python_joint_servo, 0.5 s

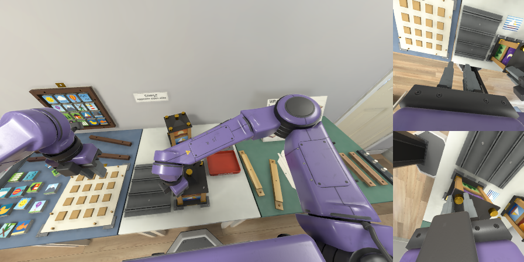R joints 107 11 76 117 75 87 132, 309 45 182, 0 0 -100, 81 58 0, 26. L joints 112 83 88 134 -27 -129 -81, 349 290 302, 0 0 -100, 1 -100 0, 26. Torso joints 790. Base. Camera 129 -9 705, 67 -8 -74, -11 -99 0
right.servo_j([1.870, 0.199, 1.320, 2.049, 1.311, 1.511, 2.296])
right.gripper.move(0.026)
left.servo_j([1.960, 1.453, 1.541, 2.336, -0.478, -2.247, -1.413])
left.gripper.move(0.026)
torso.move(0.790)
base.move(0.000, 0.000, 0.000)

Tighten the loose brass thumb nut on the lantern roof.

right.servo_j([1.931, 0.181, 1.280, 2.046, 1.384, 1.446, 1.130])
